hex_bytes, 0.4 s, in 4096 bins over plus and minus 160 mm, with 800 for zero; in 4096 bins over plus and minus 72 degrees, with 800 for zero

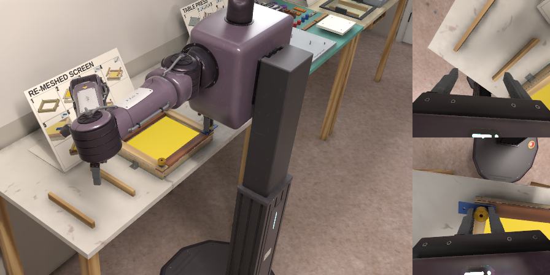R 80 1062 1461, 1 100 0, -40 0 -91, 27. L -250 973 1086, 0 100 0, 1 0 100, 90. Base. Camera 1131, 4 61 79, 100 -7 0

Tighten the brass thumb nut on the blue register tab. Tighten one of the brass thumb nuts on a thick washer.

7FE8028208008008009E3557B2B8E280B804407A8D800800800
